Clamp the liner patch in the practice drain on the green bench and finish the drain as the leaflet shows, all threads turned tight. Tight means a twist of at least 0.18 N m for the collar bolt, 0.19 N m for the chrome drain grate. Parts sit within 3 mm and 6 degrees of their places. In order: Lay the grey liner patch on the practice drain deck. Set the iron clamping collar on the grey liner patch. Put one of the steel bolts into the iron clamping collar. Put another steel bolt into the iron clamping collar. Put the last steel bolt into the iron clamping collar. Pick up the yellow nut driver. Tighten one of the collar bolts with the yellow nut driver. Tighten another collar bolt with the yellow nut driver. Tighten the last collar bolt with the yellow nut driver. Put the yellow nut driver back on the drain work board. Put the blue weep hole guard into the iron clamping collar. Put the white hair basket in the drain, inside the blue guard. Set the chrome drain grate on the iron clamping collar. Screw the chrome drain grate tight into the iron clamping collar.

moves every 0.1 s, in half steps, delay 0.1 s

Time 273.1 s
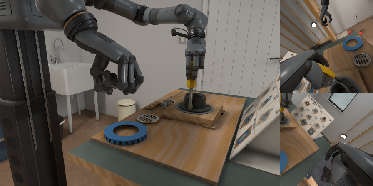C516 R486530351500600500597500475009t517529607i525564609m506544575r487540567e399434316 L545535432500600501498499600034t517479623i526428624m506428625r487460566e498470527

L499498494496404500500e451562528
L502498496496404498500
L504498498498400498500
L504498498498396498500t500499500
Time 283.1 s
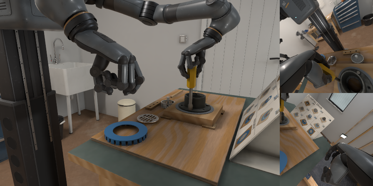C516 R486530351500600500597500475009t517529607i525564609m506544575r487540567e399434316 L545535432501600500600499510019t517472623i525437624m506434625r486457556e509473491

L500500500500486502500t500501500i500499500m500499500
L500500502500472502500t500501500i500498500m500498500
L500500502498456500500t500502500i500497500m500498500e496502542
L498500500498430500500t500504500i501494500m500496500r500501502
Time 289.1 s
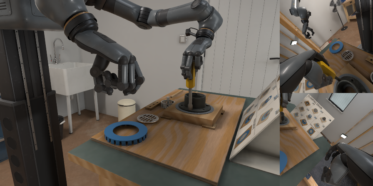C516 R486530351500600500597500475009t517529607i525564609m506544575r487540567e399434316 L545535432501600502545498589030t517475623i526430624m506427624r486457556e501476516

L498500498496396500500i500499500r500502505
L498500496498400500500r500502506e457514556
L500500496498402500500r500501505e454534538
L502498496496398498500r500500504
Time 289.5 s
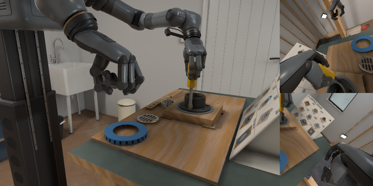C516 R486530351500600500597500475009t517529607i525564609m506544575r487540567e399434316 L545535432499600501473499596031t517477623i526429624m506429625r487459562e492479529

L502498496498396498500r500500502
L503498494498394498500r500500502
L504498496498386498500
L504498496498384498500t500501501
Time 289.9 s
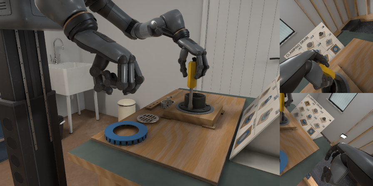C516 R486530351500600500597500475009t517529607i525564609m506544575r487540567e399434316 L545535431499600500419499558031t517477623i526429624m506429625r487459564e487488527

L504498496500382498500r500500501
L504498498500388498500
L500500498502430498500r500500501
L498500500502474500500
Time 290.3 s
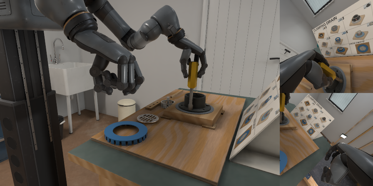C516 R486530350500600500597500475009t517529607i525564609m506544575r487540567e399434316 L546535430500600499402500479032t517478624i526429624m506429625r487459566e485503507

Lr500500501
hold
hold
hold
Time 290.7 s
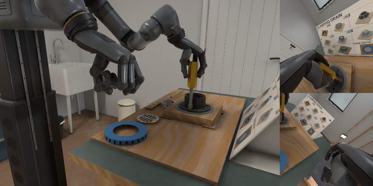C516 R486530351500600500597500475009t517529607i525564609m506544575r487540567e399434316 L545535431500600499403500478032t517478624i526429624m506429625r487459566e485504506

Lt500497500m500502500
L500500498500504500500t500494500i499506501m500505500
L500500500500514500500i499509501
L500500502502530498500t500495500i500504500m500505500
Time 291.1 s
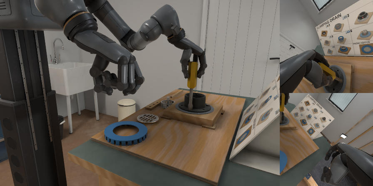C516 R486530351500600500597500475009t517529607i525564609m506544575r487540567e399434316 L546535430500600500402500480026t517474624i525432625m506432625r487459566e485503506

L500500502502560498500t500498499m500501499
L498500502500590500500t501486496i500505498m500506498r500500499e500458582
L496500502500606500500t502476492i499511497m500511496r500500497
L496500502500608500500t503469488i499516495m500515494
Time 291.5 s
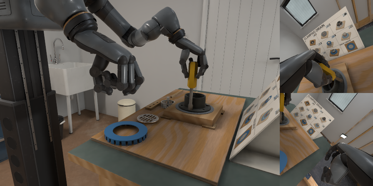C516 R486530351500600500597500475009t517529607i525564609m506544575r487540567e399434316 L545535431500600501405500530021t517472623i525435625m506433625r487459566e485499517

L496502502500608500500m500516493r500500497
L496502500500608502500i499515495m500517493r500500497
L498502502502604502500t502472489m500516493
L498502504502600502500t502474490i499513496m500515494r500500497
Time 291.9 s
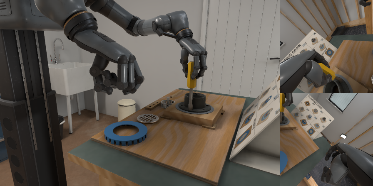C516 R486530351500600500597500475009t517529607i525564609m506544575r487540567e399434316 L545535431500600501454500589019t517470623i525436624m506433624r487459562e489484529

L500502504500598502500t502475491m500514495
L498502504500602502500t502477492i499511497r500500497
L498502502500606502500m500513495
L500500502500608502500t501478492r500499498
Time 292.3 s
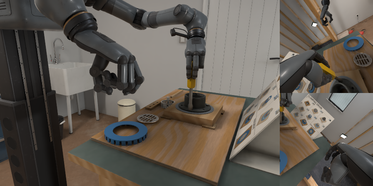C516 R486530351500600500597500475009t517529607i525564609m506544575r487540567e399434316 L545535432501600500534499594019t517471623i525436625m506433624r487459558e499476520

L500500502502610502500t501479493
L502500500502610500500i499510496m500512495r500499499
L502500500502608500500i499510497r500499499
L502500500504606500500t501480493r500499499
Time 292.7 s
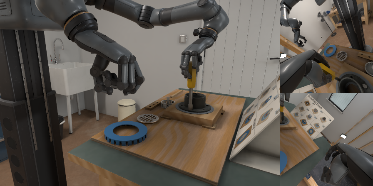C516 R486530351500600500597500475009t517529607i525564609m506544575r487540567e399434316 L545535432501600499586500551019t517471623i525436624m506433624r487458557e506475505

L500500500504578500500t501479493m500513495
Lt501478493i499511497
L498500502502508500500
hold
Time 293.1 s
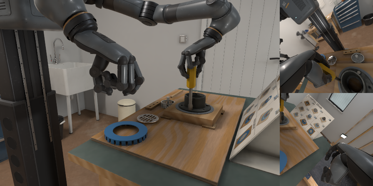C516 R486530351500600500597500475009t517529607i525564609m506544575r487540567e399434316 L545535432500600500600500509019t516471623i525436625m506433624r486457556e509473490

L500500502
hold
Lt502485496i500506498m500508497
L498500500500498500500t500497499i500501499m500502499
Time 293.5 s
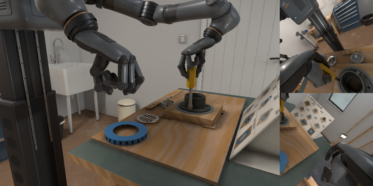C516 R486530351500600500597500475009t517529607i525564609m506544575r487540567e399434316 L545535433500600500600500509020t516471623i525436625m506433624r486457556e509473490

L498500500500494500500t500501500i500499500m500499500
L500500502500490500500t500501500i500499500m500499500
L500500502500484502500t500502500i500498500m500498500
L500500500500470502500t500502500i500497500m500498500
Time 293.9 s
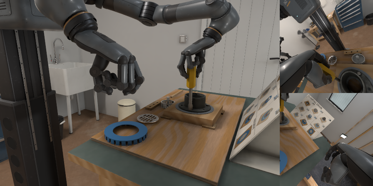C516 R486530351500600500597500475009t517529607i525564609m506544575r487540567e399434316 L545535433500600500599499514024t516473623i525435625m506431625r486457556e509473491

L498500498498450500500t500505500i501494500m500495500r500501502e494504546
L498500500498418498500t501504500m500497500r500501505
L498500502498394500500m500499500r500501505
L496500502498382502500m500501500r500501506
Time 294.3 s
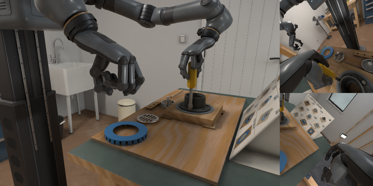C516 R486530350500600500597500475009t517529607i525564609m506544575r487540567e399434316 L545535432501600501575499566033t516478623i526429624m506427625r487459561e505476506

L496498500498382500500r500501505e456502606
L498498498498388500500r500501504
L496500496498394500500r500500503e455504572
L499500494496396500500e443546549
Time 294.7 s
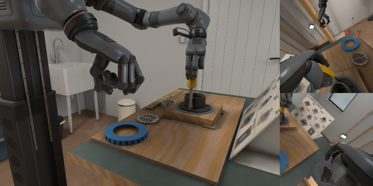C516 R486530351500600500597500475009t517529607i525564609m506544575r487540567e399434316 L545535432500600501512499599033t517478623i526429625m506428625r487460566e498476522

L501500494496396498500r500500501e441566527
L502500496498392498500
L502496496498390498500e458572480
L502498496498386498500
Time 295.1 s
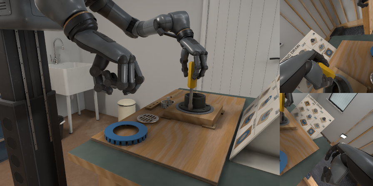C516 R486530351500600500597500475009t517529607i525564609m506544575r487540567e399434316 L545535431499600500432499573033t517478623i526429625m506428625r487460567e486491527

L504498496498382498500
L504500496500380498500
L504500498500380498500
L502498498500406498500
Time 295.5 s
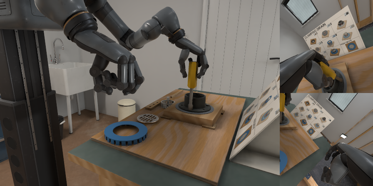C516 R486530351500600500597500475009t517529607i525564609m506544575r487540567e399434316 L545535431499600499400499507033t517478623i526429625m506428625r487460567e482502515

L498498498502452498500
hold
hold
L500500502500500500500
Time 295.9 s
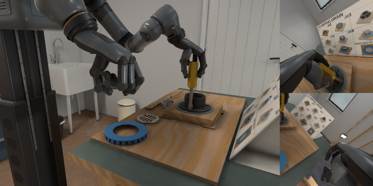C516 R486530351500600500597500475009t517529607i525564609m506544575r487540567e399434316 L545535430501600500403501475033t517478623i526429625m506428625r487460567e482507503

Lt500498500i500502500m500502500
L500500500500502500500t500493500i500504500m500505500
L500500500500504500500i500504500m500505500e505494509
L500500500500514500500t500496500i500505500m500505500
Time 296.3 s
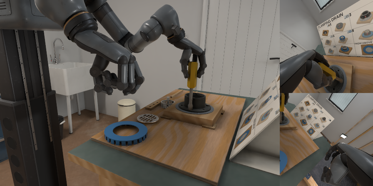C516 R486530351500600500597500475009t517529607i525564609m506544575r487540567e399434316 L546535431500600500403500476025t517474623i525431625m506432625r487460567e482506504

L500500500500526500500t500502500i500502500m500501500
L498500502500556500500t501490498i500504499m500505498r500500499
L498500502502588500500t502477492i499509497m500510495r500500497
L498502502502606500500t503467487i499514495m500515493e506450591
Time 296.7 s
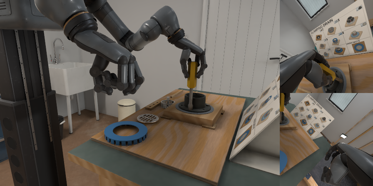C516 R486530351500600500597500475009t517529607i525564609m506544575r487540567e399434316 L545535430500600501401500516021t517471623i525435624m506433624r487460566e482502514

L498500502500610500500t503470488m500516493r500500497
L496500502500610500500i499514495m500517493r500500497
L496500502500608500500r500500497
L498502502500606502500r500500497
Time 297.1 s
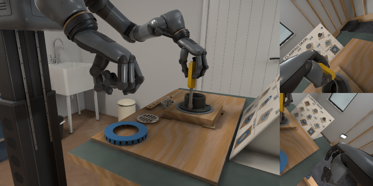C516 R486530351500600500597500475009t517529607i525564609m506544575r487540567e399434316 L545535431501600501443500582019t518470623i525435624m506433624r487460562e487488528

L498502502502604502500t502472489i499513496r500500497
L500502504502606502500
L500502504500610502500t502473489r500499497
L498500502500610502500
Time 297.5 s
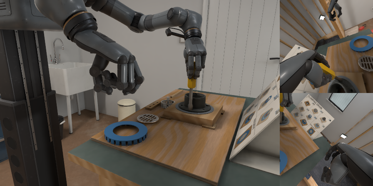C516 R486530351500600500597500475009t517529607i525564609m506544575r487540567e399434316 L545535432501600501516499599019t517470623i525436624m506433624r487459559e496479523

L498500502500608502500
L500500502502610502500t502474490i499512496m500516494r500499499
L502500502502610502500
L502500500502612500500r500499499
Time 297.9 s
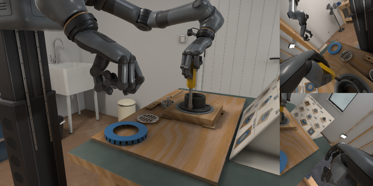C516 R486530351500600500597500475009t517529607i525564609m506544575r487540567e399434316 L545535432501600500575499566019t517470623i525436624m506433624r487458557e503478510

L502500500502608500500t501475490e527472402
L500500500502572500500
L500500502502530502500t501475491
hold
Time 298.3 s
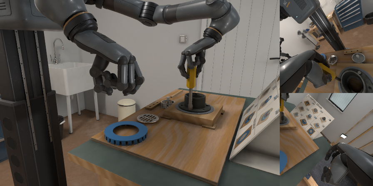C516 R486530350500600500597500475009t517529607i525564609m506544575r487540567e398434316 L545535432500600499599500510019t517470623i525436624m506433625r486457556e509474491

L500500502502502500500
hold
hold
Lt503476491i499511497m500516494
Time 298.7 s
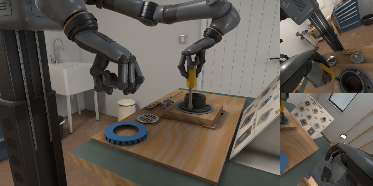C516 R486530351500600500597500475009t517529607i525564609m506544575r487540567e398434316 L546535433500600500600500509019t516470623i525436624m506433625r486457556e509473490

L498500500t502485496i500506499m500510497
L498500502500498500500t500497500i500501500m500502500
L500500502500494500500t500501500i500499500m500499500
L500500500500490500500t500501500i500499500m500499500
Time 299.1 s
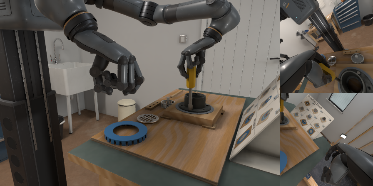C516 R486530351500600500597500475009t517529607i525564609m506544575r487540567e399434316 L545535433500600500599500511022t516472623i525435624m506432625r486457556e509473491

L500500500500482500500t500501499i500498499m500498499
L498500500498468500500t500502500i500497500m500498500
L498500500498446500500t500503500i500496500m500496500e491506549
L498500500498416500500m500497500
